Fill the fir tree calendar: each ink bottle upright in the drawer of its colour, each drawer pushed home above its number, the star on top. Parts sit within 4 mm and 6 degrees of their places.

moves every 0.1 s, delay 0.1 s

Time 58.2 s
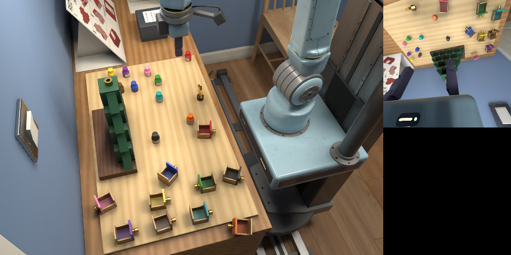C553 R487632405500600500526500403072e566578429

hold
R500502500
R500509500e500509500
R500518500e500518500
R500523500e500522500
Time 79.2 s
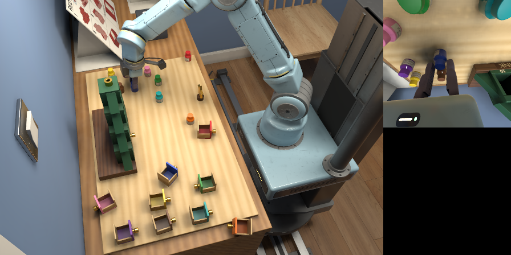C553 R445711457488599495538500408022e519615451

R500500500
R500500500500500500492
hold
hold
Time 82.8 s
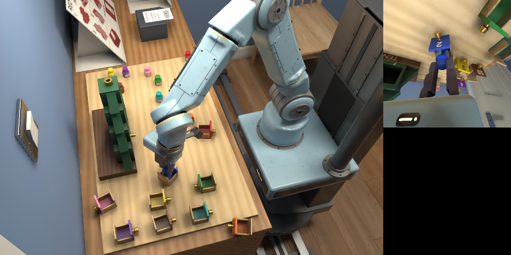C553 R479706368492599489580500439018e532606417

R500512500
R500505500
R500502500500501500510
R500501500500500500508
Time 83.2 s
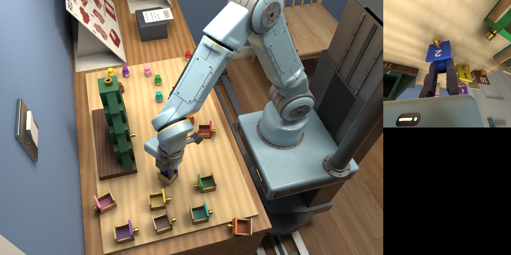C553 R479710368491599489579500439018e531607416

R500501500500500500500
R500500500
R501499500
R501498499
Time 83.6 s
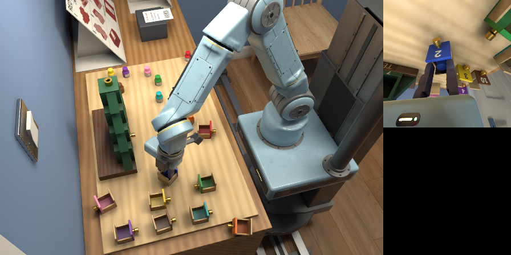C553 R479710368491599489579500439026e531607416

R502496499
R501493499
R501491500498500501500
R503491503495501504500
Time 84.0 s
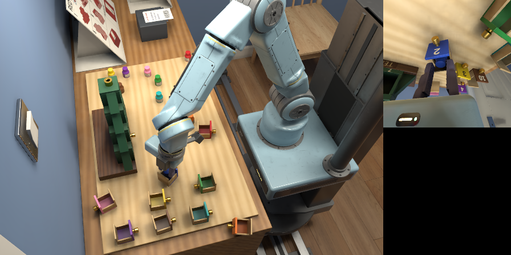C553 R480707367491599488579500439026e533606417

R506492508492502507500
R509496511489502509500
R510502512488502510500
R510506511489502509500
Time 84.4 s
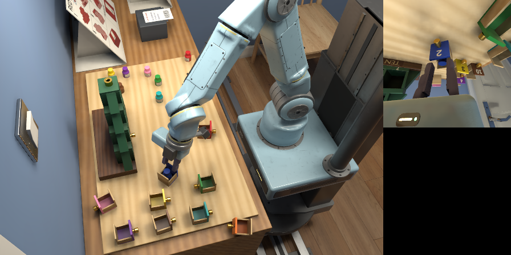C553 R483706372478594474577501436026e541602423

R508507510490502508500
R505505508493502506500
R503503505496501504500
R502501502
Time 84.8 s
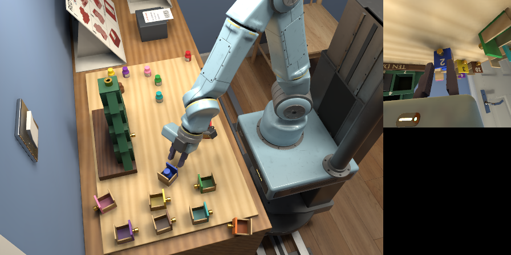C553 R486708375468588465575501434026e543601428

hold
hold
hold
R498509498
R496517496
